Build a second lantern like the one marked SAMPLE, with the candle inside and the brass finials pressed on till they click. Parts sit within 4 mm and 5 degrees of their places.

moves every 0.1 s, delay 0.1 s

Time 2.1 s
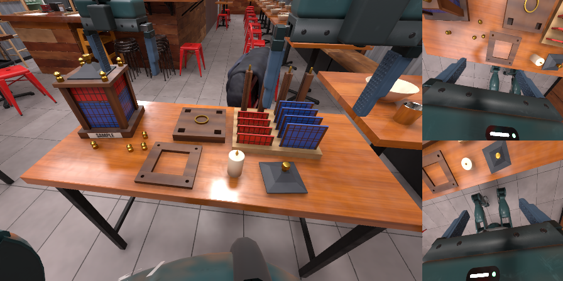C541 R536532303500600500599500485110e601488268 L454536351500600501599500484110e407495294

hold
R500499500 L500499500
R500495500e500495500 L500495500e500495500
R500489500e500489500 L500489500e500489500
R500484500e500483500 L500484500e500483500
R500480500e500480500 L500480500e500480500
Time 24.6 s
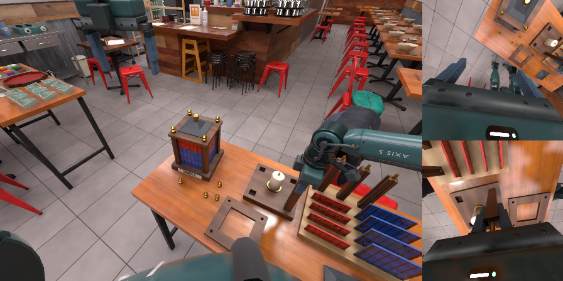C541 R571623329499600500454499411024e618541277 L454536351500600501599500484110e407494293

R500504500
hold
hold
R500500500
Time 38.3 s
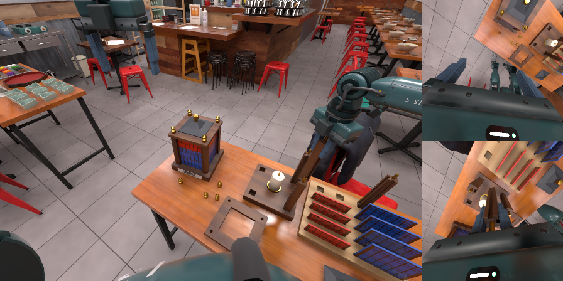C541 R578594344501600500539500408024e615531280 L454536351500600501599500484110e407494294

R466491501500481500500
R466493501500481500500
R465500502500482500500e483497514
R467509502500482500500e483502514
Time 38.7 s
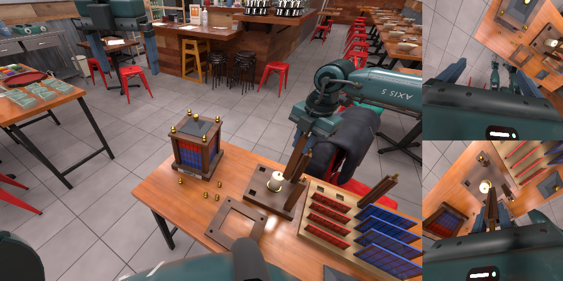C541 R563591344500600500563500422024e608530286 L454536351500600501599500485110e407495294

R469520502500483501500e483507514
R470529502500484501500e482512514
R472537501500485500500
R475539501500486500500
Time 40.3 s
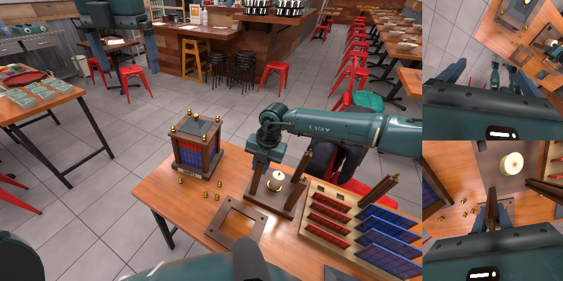C541 R541619345500600500588500453024e594543295 L454535351500600501599500484110e407494294

hold
hold
R500505500
R500510500
R500510500
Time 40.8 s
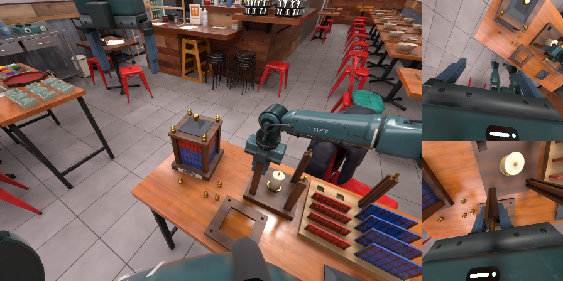C541 R541621345500600500588500453024e593544295 L454535351500600501599500485110e407494294

R500507500500500500514
R500504500
R500502500
hold
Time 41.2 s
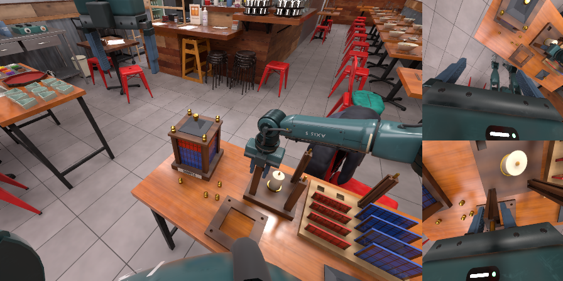C541 R541624345500600500588500453038e593545295 L454535351500600501599500485110e407494294

hold
hold
R500483500
R500465500
R500453499
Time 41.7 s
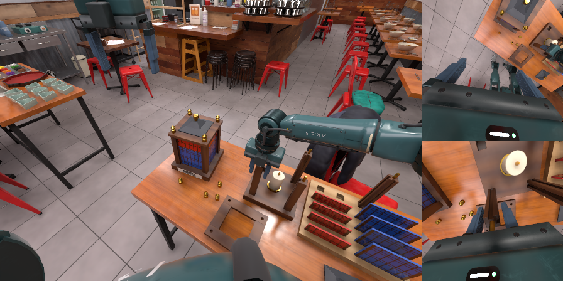C541 R541619345500600500589500453038e594541295 L454535351500600501599500485110e407494293

R501450499
R505452499500502500500
R511460498500505500500
R522475497501510499500
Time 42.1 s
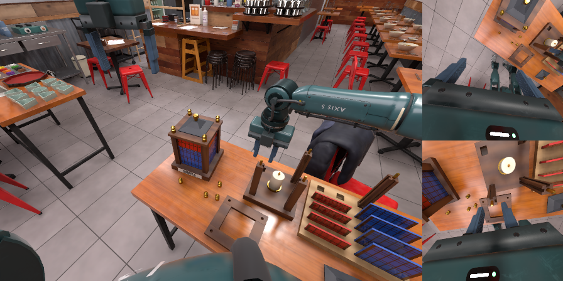C541 R543598345500600501587500451038e598532293 L454535351500600501599500484110e407494294

R530487497502514498504
R536495497502516498500e521492485
R538499496502517498500
R540500496502518497500
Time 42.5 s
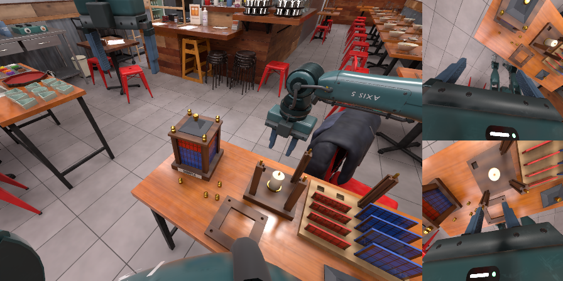C541 R556594344503600503575500434042e607529286 L454536351500600501599500484110e407494294

R540501495502518497500
R540500495502518497500
R540500495502518497500
R540500495502518496500
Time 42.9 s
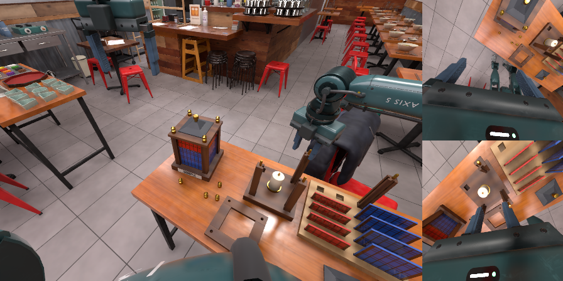C541 R574594342508600505555500416042e616529279 L454536351500600501599500484110e407495294

R540500495502518496500
R540499495501518497500
R540499495501518497500
R540500495501518496500
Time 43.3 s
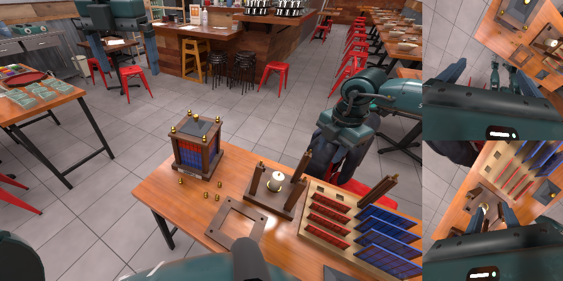C541 R591594340514599504530500405042e621530272 L454536351500600501599500484110e407495294

R540500494500518496500e507497489
R540500494500518496500
R540499495500518496500
R540500494500518496500
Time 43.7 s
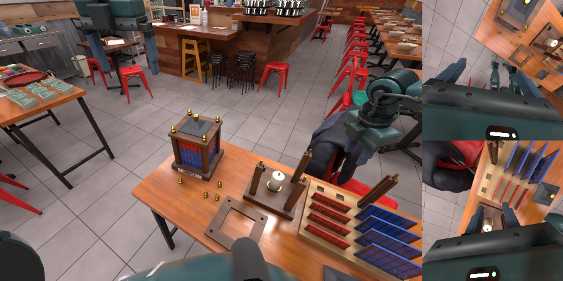C541 R609593338521598500502500400042e624529267 L454536351500600501599500485110e407494294

R539500494500518496500
R539500493499518497500
R539500494499518497500
R538500494499518496500
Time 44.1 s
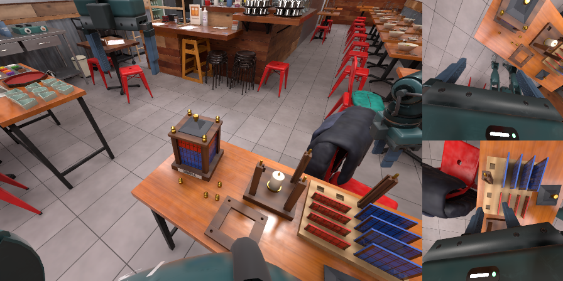C541 R626593335525597493475500403042e626530266 L454536351500600501599500484110e407494294

R536501494499517496500
R531509495499514497500
R525518496499511498500
R515523498499507499500
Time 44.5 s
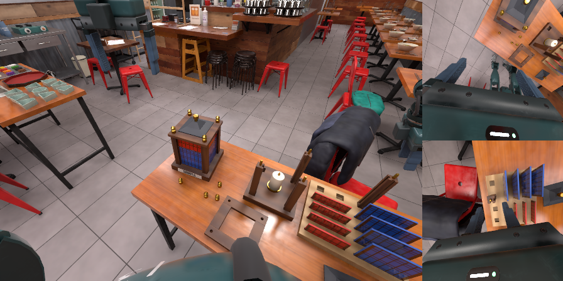C541 R641596333527595486453500412042e625533267 L454536351500600501599500484110e407494294

R506522499500503499500
R502514500
hold
hold
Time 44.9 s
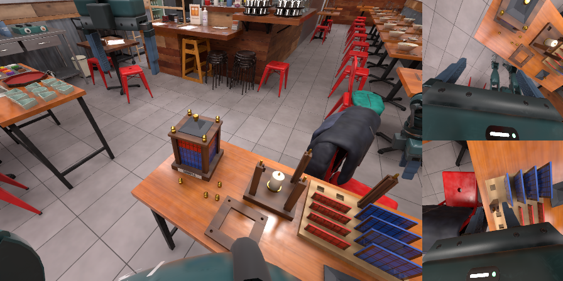C541 R644603333527595484449500414042e625535268 L454536351500600501599500484110e407494294

hold
R499511500
R499524500499500500500
R499531500e496510507
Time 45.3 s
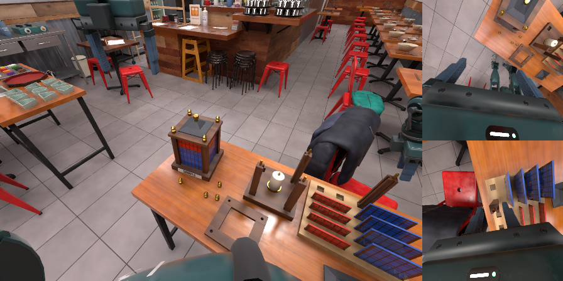C541 R644608333527595484449500414042e624537269 L454536351500600501599500484110e407494294

R499532500e496510506
R500528500
R500523500
R500516501
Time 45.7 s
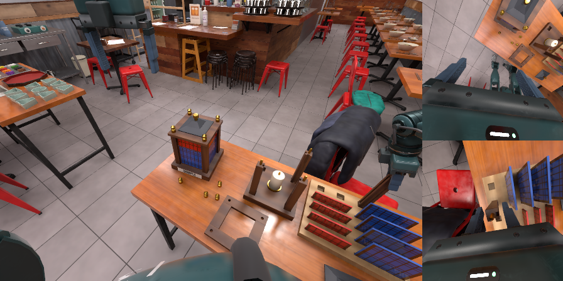C541 R644619333527595483449499414042e622541272 L454535351500600501599500485110e407494293

R500512500
hold
hold
hold
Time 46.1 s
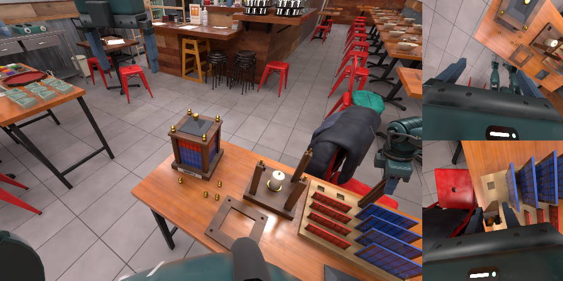C541 R644623333527595483449499414042e622543272 L454535351500600501599500484110e407494294

R500500500500500500460
R500500500500500500460
R500500500500500500460
hold
hold
